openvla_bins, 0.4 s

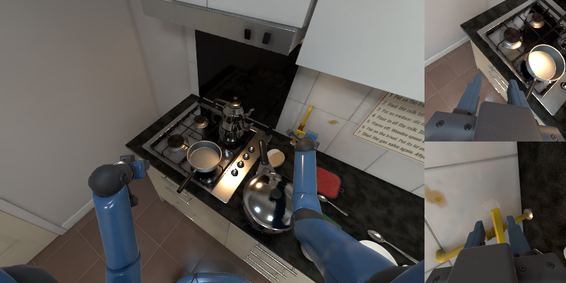R 486 -19 940, 51 -22 83, -29 87 41, 40. L -259 84 664, -6 -3 100, 100 -7 6, 46. Base. Head 0 50. Camera 911, 0 -64 -77

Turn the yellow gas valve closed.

95 136 65 128 128 128 109 128 128 128 128 128 128 125 128 128 128 128 128
